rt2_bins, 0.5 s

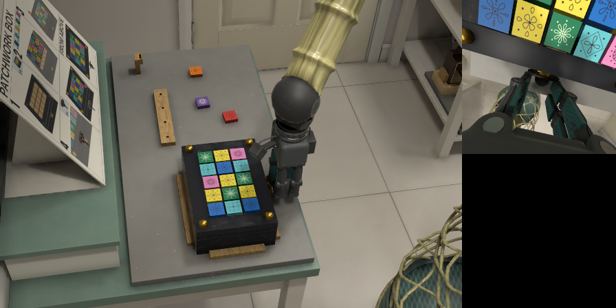R 603 117 875, 0 0 -100, 32 -95 0, 38. Camera 612 1012 1916, 8 -67 -74, -99 -15 3

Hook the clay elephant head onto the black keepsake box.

0 137 122 190 132 117 128 78
